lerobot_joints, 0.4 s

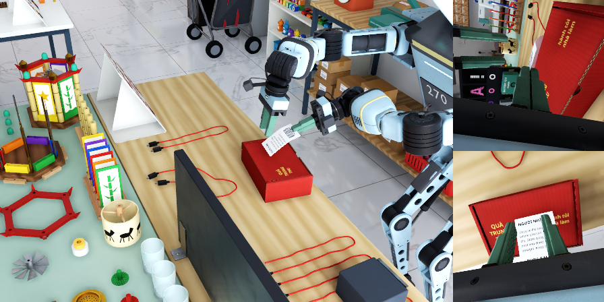R joints 116 11 -79 51 76 -91 43, 684 -119 181, 17 -1 -98, -8 -100 0, 35. L joints 108 -4 -101 90 12 -89 11, 581 -117 158, 94 -5 -34, -34 2 -94, 0. Torso joints 410. Base. Camera 1275 1060 987, -30 -77 -56, -93 36 1
{"right_j1.pos": 115.8, "right_j2.pos": 11.3, "right_j3.pos": -78.9, "right_j4.pos": 51.4, "right_j5.pos": 75.9, "right_j6.pos": -91.0, "right_j7.pos": 43.5, "right_grip.pos": 32, "left_j1.pos": 107.9, "left_j2.pos": -4.4, "left_j3.pos": -101.0, "left_j4.pos": 90.0, "left_j5.pos": 11.8, "left_j6.pos": -88.9, "left_j7.pos": 10.5, "left_grip.pos": 0, "t1.pos": 410.3, "forward.pos": 0.0, "left.pos": 0.0, "turn_left.pos": 0.0}

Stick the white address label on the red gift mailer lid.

{"right_j1.pos": 113.8, "right_j2.pos": 11.8, "right_j3.pos": -79.1, "right_j4.pos": 52.3, "right_j5.pos": 74.9, "right_j6.pos": -89.4, "right_j7.pos": 43.8, "right_grip.pos": 32, "left_j1.pos": 106.0, "left_j2.pos": -5.1, "left_j3.pos": -102.3, "left_j4.pos": 86.2, "left_j5.pos": 10.1, "left_j6.pos": -86.0, "left_j7.pos": 11.2, "left_grip.pos": 0, "t1.pos": 410.3, "forward.pos": 0.0, "left.pos": -0.1, "turn_left.pos": 0.0}
